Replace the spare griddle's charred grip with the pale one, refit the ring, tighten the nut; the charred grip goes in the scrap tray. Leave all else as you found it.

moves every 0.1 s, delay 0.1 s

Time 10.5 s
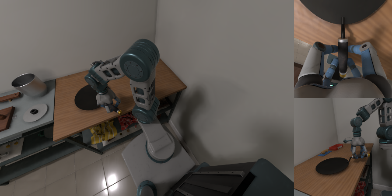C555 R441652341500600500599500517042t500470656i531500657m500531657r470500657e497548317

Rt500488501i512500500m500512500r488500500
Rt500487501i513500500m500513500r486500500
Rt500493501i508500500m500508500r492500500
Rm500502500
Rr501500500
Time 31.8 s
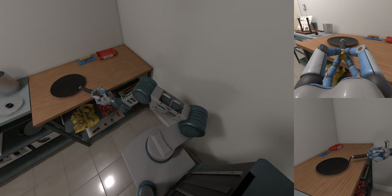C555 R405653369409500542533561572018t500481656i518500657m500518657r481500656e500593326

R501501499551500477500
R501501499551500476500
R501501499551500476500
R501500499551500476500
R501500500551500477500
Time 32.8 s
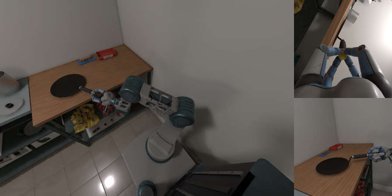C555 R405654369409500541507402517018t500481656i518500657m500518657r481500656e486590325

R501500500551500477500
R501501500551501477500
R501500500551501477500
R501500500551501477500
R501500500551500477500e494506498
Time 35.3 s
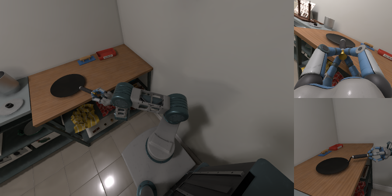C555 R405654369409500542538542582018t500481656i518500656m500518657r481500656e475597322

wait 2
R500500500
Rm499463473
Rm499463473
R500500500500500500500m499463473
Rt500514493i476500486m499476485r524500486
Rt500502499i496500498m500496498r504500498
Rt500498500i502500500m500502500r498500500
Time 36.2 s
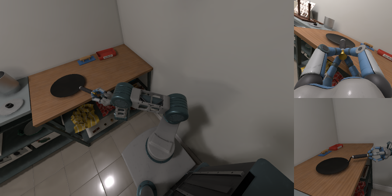C555 R405653369409500542539541582018t500481656i518500657m500518657r481500657e475597322

Rt500496500i503500500m500504500r496500500
Rt500494500i507500500m500508500r494500500
Rt500492501i508500500m500509500r493500500
Rt500495501i507500500m500506500
Rt500498501
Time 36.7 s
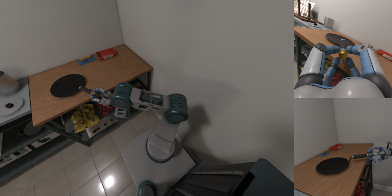C555 R405653369409500542538542582035t500473657i526500657m500527657r474500657e475598322

Ri501500500
hold
R501500500496500502500
R501500499486500507500
R500500499474500512500
R500500499463500517500
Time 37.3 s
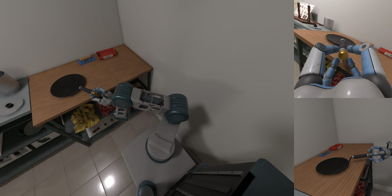C555 R406654369409500542537550579037t500472657i529500657m500528657r472500657e476597322

R500500500455500520500
R501499500451499522500
R501500500449499523500
R500500500449500523500
R500500499449500523500
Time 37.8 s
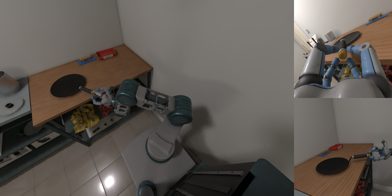C555 R406654369409500542507599515037t500472657i529500657m500528657r472500657e482593323

R500500499449500523500e517491506
R501500499449499522500
R501499499450499522500
R500501500450499522500
R500500500449500523500
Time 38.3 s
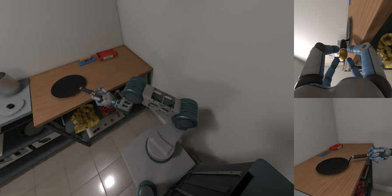C555 R405655369409500542468566432037t500472657i529500657m500528657r472500657e490591325

R501500499449500523500
R501501498450499523500
R500500499450499523500
R499500500449499523500
R500500499449499523500
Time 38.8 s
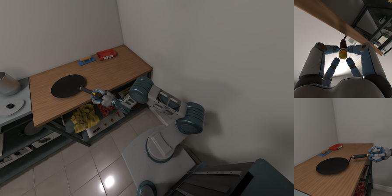C555 R406655369409500542460470413037t500472657i529500657m500528657r472500657e497593326

R500500499450499523500
R500499499450499523500
R500500499449499523500e505502499
R500500500449500523500
R499501500449500523500
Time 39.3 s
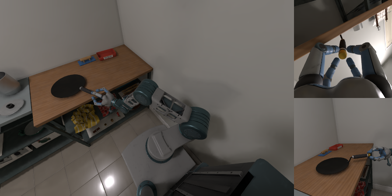C555 R406654369409499542490403477037t500472657i529500657m500528657r472500657e501594325

R500498500450500523500
R500500500449499523500e495494505
R500501500449499523500e492493507
R499501500449500523500
R501500500449500523500e500500499
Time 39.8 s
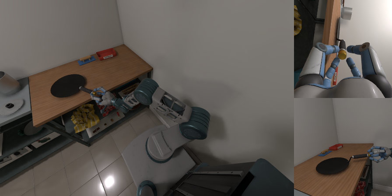C555 R406654368409500541528428563037t500472657i529500657m500528657r472500657e501594325

R501498499449500524500e498498501
R499501500449500523500
R500501500449500523500e500501499
R501499500449500523500
R499500500449500523500
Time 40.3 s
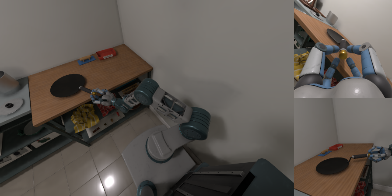C555 R406653369409500541541521589037t500472657i529500657m500528657r472500657e501594325

R500500500450500523500e499500500
R500500499451500523500
R500501501455500521500
R501499499463500517500
R500499499474500511500
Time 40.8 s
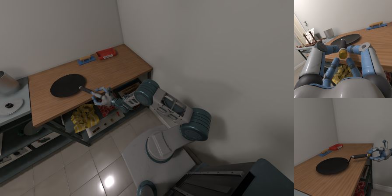C555 R406654368409500541515593534037t500472657i529500657m500528657r472500657e503595324

R499501500487500505500
hold
hold
hold
Rt500504500i496500500m500496500r503500500
hold
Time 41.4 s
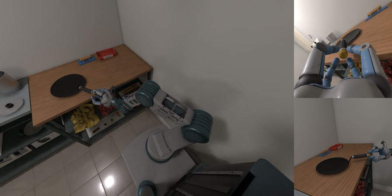C555 R406654368409500541505599511037t500472657i529500657m500528657r472500657e503596323

Rt500504500r503500500
Rt500505500i496500500m500496500r503500500
Ri496500500m500496500r503500500
Rt500505500i496500500r503500500
Rt500499500i501500500m500496500r504500500
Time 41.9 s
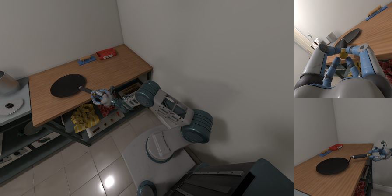C555 R406654368409500541505599511025t500478657i524500657m500523657r476500657e503596323

R500500500t500499500m500496501
Rm500501500r504500501
Rr504500501
Rr504500500
Rt500502499i498500499m500497499r502500499
Rt500507497i490500496m500489496r509500495
Rt500509496i487500494m500486494r512500493
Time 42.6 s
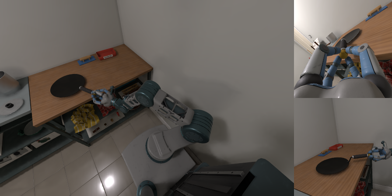C555 R406654368409500541505599511025t500478657i524500657m500522657r481500658e503595323

R501500501504500499500m500487494r513500493
R501500500514500494500t500509495i485500493m500485492r515500492
R501500500526500488500t500511495i483500492m500482491r517500491
R501499500537500483500t500512494i480500490m500479489r520500489
R501499500545500480500t500514493i477500488m500477487r522500487
